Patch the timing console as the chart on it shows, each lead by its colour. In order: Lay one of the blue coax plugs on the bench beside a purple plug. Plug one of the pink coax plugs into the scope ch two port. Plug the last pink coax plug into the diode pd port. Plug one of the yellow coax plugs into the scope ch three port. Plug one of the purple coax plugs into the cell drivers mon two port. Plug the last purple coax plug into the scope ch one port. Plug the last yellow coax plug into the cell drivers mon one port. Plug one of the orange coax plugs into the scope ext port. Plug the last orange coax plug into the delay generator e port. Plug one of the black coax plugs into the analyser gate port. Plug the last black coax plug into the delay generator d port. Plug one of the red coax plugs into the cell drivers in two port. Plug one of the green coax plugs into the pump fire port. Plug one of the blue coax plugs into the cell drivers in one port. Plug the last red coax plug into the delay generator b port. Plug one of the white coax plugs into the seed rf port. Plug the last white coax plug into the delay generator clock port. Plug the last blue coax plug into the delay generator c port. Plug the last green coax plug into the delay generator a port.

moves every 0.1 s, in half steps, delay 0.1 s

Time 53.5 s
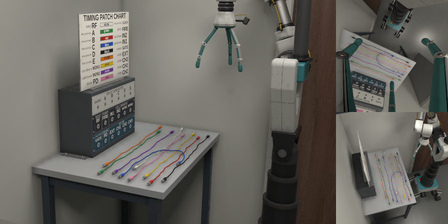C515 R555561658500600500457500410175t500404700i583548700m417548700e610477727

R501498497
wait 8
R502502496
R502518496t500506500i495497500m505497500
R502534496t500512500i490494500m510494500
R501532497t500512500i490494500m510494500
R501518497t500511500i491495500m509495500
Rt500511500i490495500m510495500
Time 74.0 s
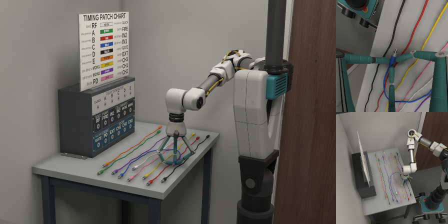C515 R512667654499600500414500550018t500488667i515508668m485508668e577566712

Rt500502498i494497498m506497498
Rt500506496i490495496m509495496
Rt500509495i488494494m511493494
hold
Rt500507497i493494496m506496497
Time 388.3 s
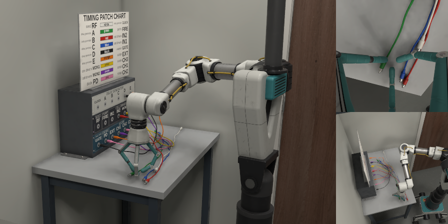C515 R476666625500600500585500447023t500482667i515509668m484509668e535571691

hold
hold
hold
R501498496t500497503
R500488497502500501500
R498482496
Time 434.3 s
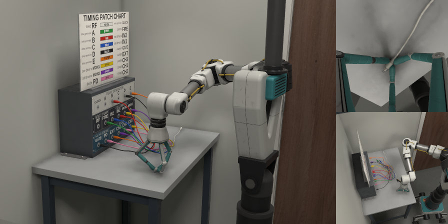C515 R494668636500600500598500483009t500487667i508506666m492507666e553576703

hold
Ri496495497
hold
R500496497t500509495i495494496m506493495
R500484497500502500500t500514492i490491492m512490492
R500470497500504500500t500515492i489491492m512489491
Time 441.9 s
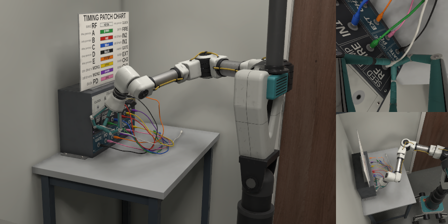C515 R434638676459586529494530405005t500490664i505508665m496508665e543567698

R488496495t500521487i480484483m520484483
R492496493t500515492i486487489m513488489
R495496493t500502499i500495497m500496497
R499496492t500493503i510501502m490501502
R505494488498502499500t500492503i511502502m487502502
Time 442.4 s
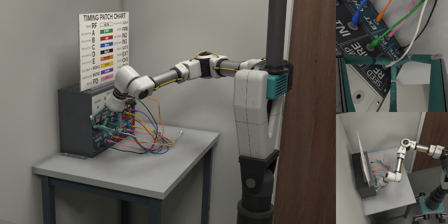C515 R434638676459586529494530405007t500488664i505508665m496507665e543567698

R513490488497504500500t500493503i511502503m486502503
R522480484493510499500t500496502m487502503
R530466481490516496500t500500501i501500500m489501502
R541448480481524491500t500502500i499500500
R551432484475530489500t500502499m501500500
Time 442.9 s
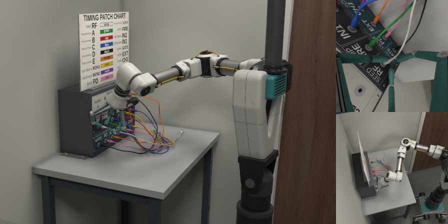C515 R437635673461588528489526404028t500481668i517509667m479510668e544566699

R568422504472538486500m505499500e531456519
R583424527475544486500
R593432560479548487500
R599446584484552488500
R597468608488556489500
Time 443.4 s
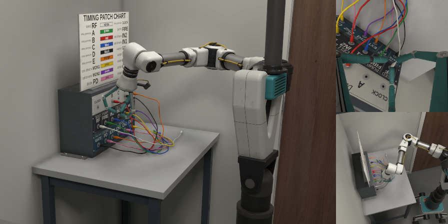C515 R454620677475595521462511408024t500482667i516509667m484509668e551558703

R592488620488560489500m501500500e577492533
R587510626489562491500
R584526629489562491500
R588542627488562492500
R591550624487560494500
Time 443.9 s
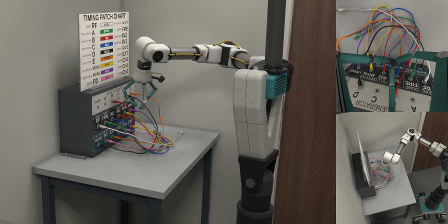C515 R474621703491598520427507432023t500482667i516509667m484509668e568557710

R595554620487560497500e581524520
R598556619489558498500e583520517
R597558617489558498500
R597562617489558498500
R593562613489556501500
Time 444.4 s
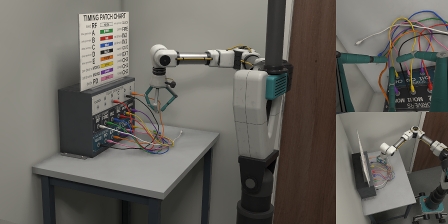C515 R494633728500599512405504468023t500482667i516509667m485509668e585562714

R590560610489554501500
R586556602490550502500e546518503
R580554597490546502500e537514500
R573550587493544505500e531512501
R566546579493540505500
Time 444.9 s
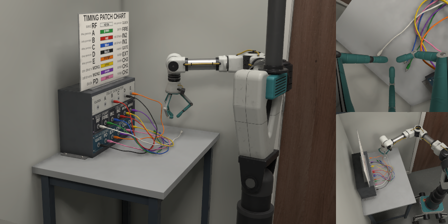C515 R512646751502600503400502505023t500482667i516509667m484509668e597567715

R546530554496528505500
R526512528499514502500
hold
hold
hold
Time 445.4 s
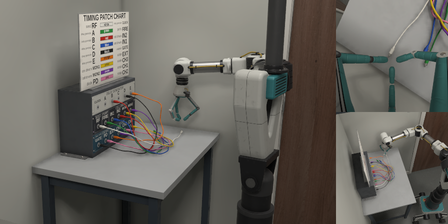C515 R520652760500600500402500520023t500482667i516509667m484509668e600568715

hold
hold
hold
R498496496
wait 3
R499520489
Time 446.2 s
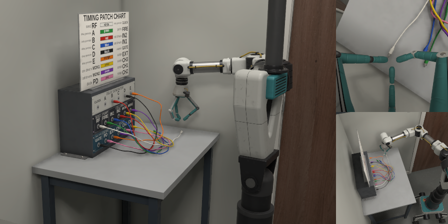C515 R519651759500600500402500520023t500482667i516509667m484509668e600568715

R499544480
R498564475
R498564477
R500554482
R501544487
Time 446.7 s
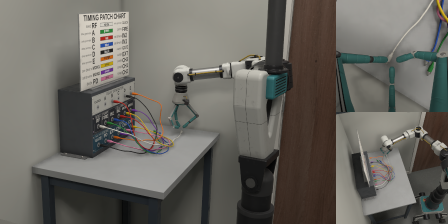C515 R519662756501600500402501520023t500482667i516509667m484509668e600571715

R501530493
R501522496
hold
hold
hold
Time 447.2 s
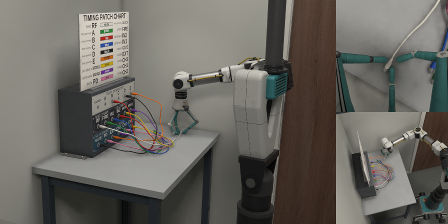C515 R519668755500600500402500520023t500482667i516509667m484509668e600574714

hold
R503496500
hold
R504496501
R503498500
R501498498
hold
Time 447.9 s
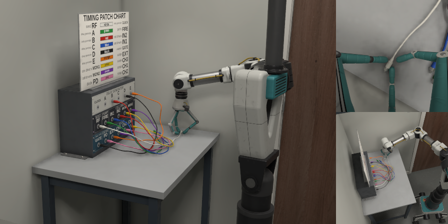C515 R519668756500600500402500520023t500482667i516509667m484509668e600574714

hold
Rt500505500i496497500m505497500
hold
Rt500505500i496497500m505497500
Rt500499500i496498500m500500499
Rt500501500i499500500m501499499
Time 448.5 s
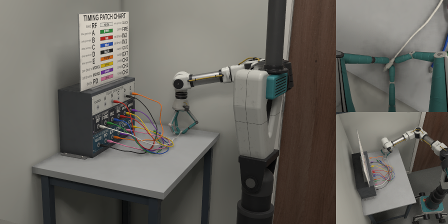C515 R519668756500600500402500520015t500486668i512507668m489507668e600574714

Rt500504498i497498498m505497497
Rt500508496i495496496m508494496
Rt500509495i492495495m509494495
Ri492495495m508494495
Ri494495496
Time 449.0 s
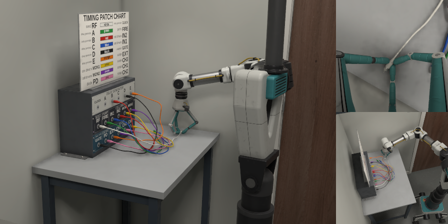C515 R519668756500600500402500520008t500487667i508505666m493506666e600574714

Rt500509496
hold
hold
hold
R504482495502498501500t500514492i489491492m512489491
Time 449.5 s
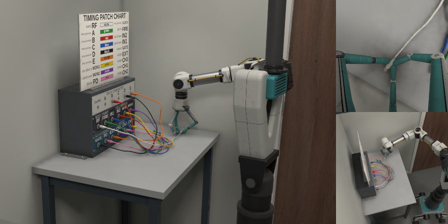C515 R519668756500600500402500520007t500488667i506506665m495507666e600574714

R509468492502496501500t500521486i481487485m520485484
R517452483501490498500t500522484i479486483m521484482
R525446469501486498500t500520487i481486485m518484484
R533450441500480500500t500514492i485489489m513486489e555476498
R538460414499474502500t500513493i486489490
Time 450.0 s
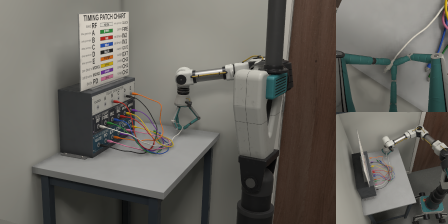C515 R522661753500600501401500514005t500490664i506506665m497508665e604572714

R536472388496470502500
R525480371496466502500t500514493m512486489
R510484360493464502500t500515492i484489488m514486488
R500482357492462503500t500514492i485489489m512486489
R492480357492462503500t500515492i484489488m514486488
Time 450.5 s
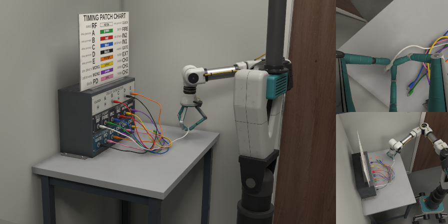C515 R527656729499600499400499491005t500489665i506506665m497507665e617569713

R487480356490460502500i485489489m512486489
R480478358490460502500t500514493e486494504
R473474360490460502500
R461470365494460500500
R450466369497462500500
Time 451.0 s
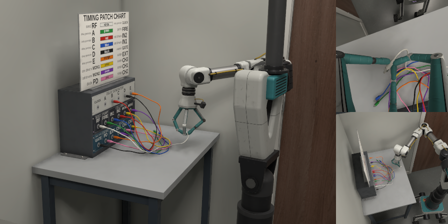C515 R523652699498600493407495463005t500489665i506506665m496507665e617568713

R439464372500462500500
R433462373500462500500
R432460374500462500500e385496501
R432460377502460501500e382488495
R429452390504460501500
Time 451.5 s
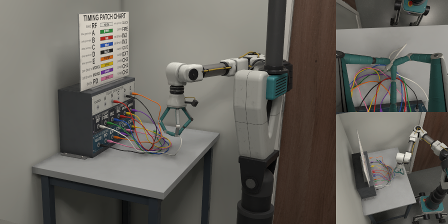C515 R510644673500600492421496439005t500489665i506506665m496507665e597569715

R424446405509458502500
R417432433514458505500
R409420458520456507500
R405408481525452511500
R402404494529450515500
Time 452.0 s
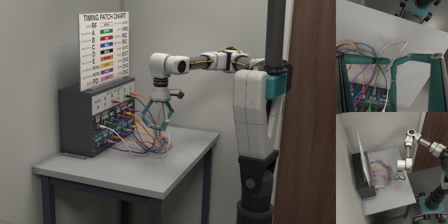C515 R493632658499600502443501418005t500489665i506506665m496507665e570563711

R400406506530452518500e434448469
R400416514528456519500e447456472
R397434527525460520500e463466478
R395454536525462520500
R393468547523466520500
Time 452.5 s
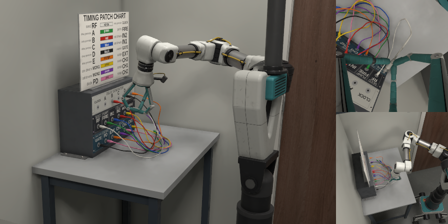C515 R470614662483597519473514405005t500489665i506506665m496507665e555553704

R394482551521470521500t500515492i484489487m513484487
R401496549518476519500t500517490i481488485m516483485
R412510543515480516500t500519489i479487483m518482483
R428528530509486511500t500520488i479486484m519481482
R442542521
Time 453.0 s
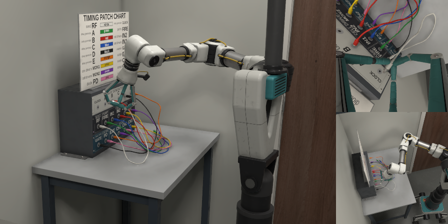C515 R448613673468591526489524404005t500489665i505506665m496507665e550554702

R454546516t500516492i484488488m515483486
R464540511t500514493i487490490m512485488
R479526506
R492512501
R498500499502500501500
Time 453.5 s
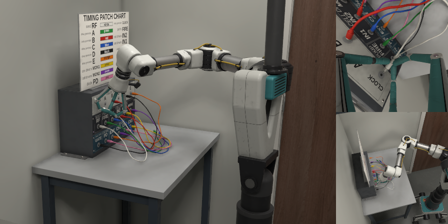C515 R440621677466590526491525404005t500488666i505505665m496507665e546559700

hold
hold
hold
R497498497t500511495i489492492m509486491
R491498498t500509497i492493494m506487493e491494495
R486500498t500508498i494495495m504488494
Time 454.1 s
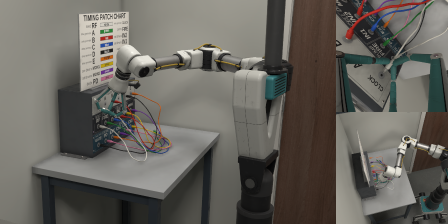C515 R439621677465590527491525404005t500488666i505505665m496507666e546560700

R484498497t500507498i495496496m503490495
R487498497500500497500i496496497m502490496
R490496499t500507496i497497497m502491496
R492492501500500500500m502491496
R493490502i498497498m501492497
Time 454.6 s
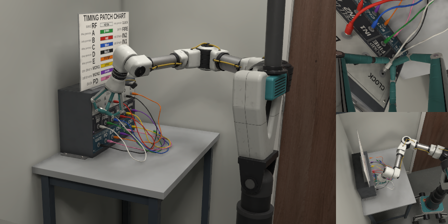C515 R436621677466590527491525404006t500486668i505505665m495506666e543559698

R496488502
R499484502502500504500
R498480499503500505500t500509495i495496497m502491496
R498478496503500505500
R497478492502498504500
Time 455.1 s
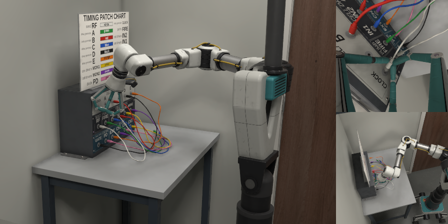C515 R436619678464589528491526404006t500486668i507504665m496506666e544558698

R495480488503496503500
R492486485506492502500
R492490482509488505500
R492494485512486513500
R492496488513486519500
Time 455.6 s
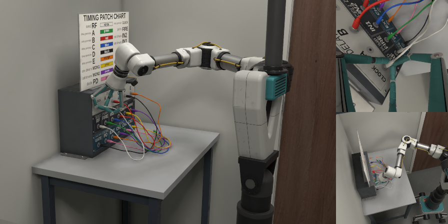C515 R436617676460587529494529405006t500487667i506505665m495505666e544558698

R494498492510492516500i497496498
hold
R494498495502498504500
R495498496
hold
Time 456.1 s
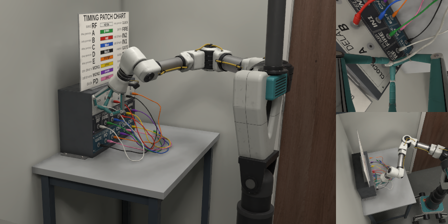C515 R435616675452582531496534406006t500487667i505505664m494505666e547560700

hold
R502496494
R509496492
R518490489t500509495i498495499m504493496
R526482485
R537472479
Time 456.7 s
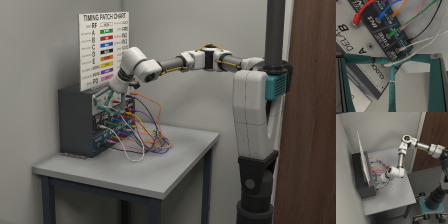C515 R435616675451582531496534406006t500487667i504505665m493505666e548560701

R542466479500498500500t500507497i501498500m502495497
R548478473498494496500
R554494465495488493500e537490519
R559522453491482489500m503495498
R557544449488476487500
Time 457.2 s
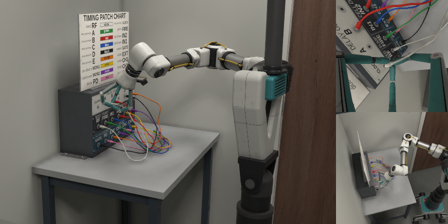C515 R444612670452583529500533406007t500487667i506505666m493506666e552557703

R547566449486470483500
R534576452486466480500
R522580453487462478500
R518580452487460478500
R521582452488460477500
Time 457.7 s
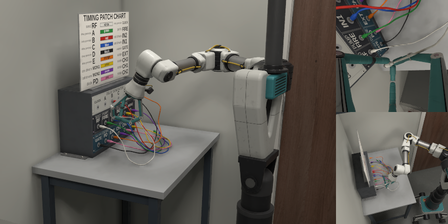C515 R453625659458590511523523405007t500487667i506505666m494506666e557562706

R525580450488462477500
R533580447491462477500e485520493
R536578446494462476500
R538578448494462476500
R536576452496464478500
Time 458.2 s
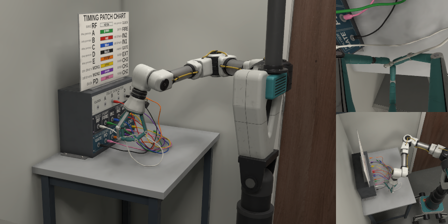C515 R460643648473596495552510415007t500487667i506505666m494506666e554567704

R529570461497470482500
R521562470499478486500
R513554482499486492500
R506548490
R504542495i498498499m503496499
